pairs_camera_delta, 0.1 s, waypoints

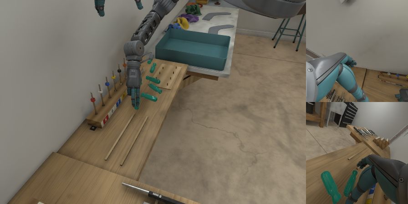R -77 -27 983, 0 76 65, -4 65 -76, 96, tips 15 -12 123, 24 106 124, 6 107 125, -10 40 66. L -93 -271 586, 0 76 65, 92 -25 30, 96, tips 15 12 123, 21 -106 124, 4 -106 125, -13 -107 122. Base. Camera 667, 0 -76 -65

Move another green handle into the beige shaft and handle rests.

R: position x=+0 y=-13 z=-11 rotation rx=+0.0 ry=+0.1 rz=-0.1 grip=-1 thumb thumb_x=+0 thumb_y=-1 thumb_z=+0 index index_x=+0 index_y=+1 index_z=+0 middle middle_x=+0 middle_y=+0 middle_z=+0 ring ring_x=+0 ring_y=+0 ring_z=-1 | L: position x=+0 y=+0 z=+0 | base forward=+0 left=+0 turn_left=+0.0
